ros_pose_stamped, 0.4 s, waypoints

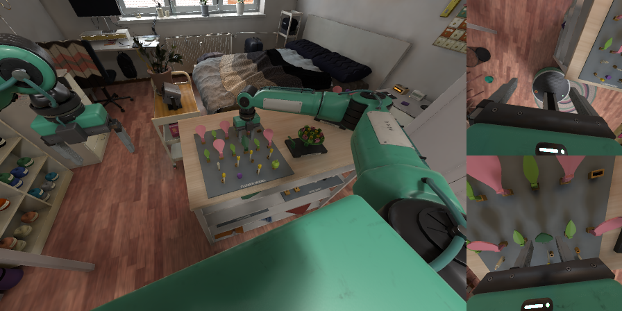R 627 -278 928, -5 0 -100, -6 -100 0, 48. L 502 192 1144, 0 0 -100, 0 -100 0, 110. Base. Camera 137 -19 1450, 60 -24 -76, -36 -93 1
right_pose: {position: {x: 0.6268, y: -0.2778, z: 0.9284}, orientation: {x: 0.999, y: -0.031, z: -0.025, w: 0.001}}
right_gripper: {position: 0.0479}
left_pose: {position: {x: 0.5025, y: 0.1921, z: 1.1438}, orientation: {x: -1.000, y: 0.000, z: 0.001, w: 0.000}}
left_gripper: {position: 0.1100}
base: {forward: 0.0000, left: 0.0000, turn_left: 0.000}

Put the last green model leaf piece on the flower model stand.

right_pose: {position: {x: 0.6243, y: -0.2783, z: 0.9047}, orientation: {x: 0.999, y: -0.036, z: -0.026, w: 0.001}}
left_pose: {position: {x: 0.5022, y: 0.1919, z: 1.1427}, orientation: {x: -1.000, y: 0.000, z: 0.001, w: -0.001}}
base: {forward: -0.0001, left: 0.0000, turn_left: 0.000}
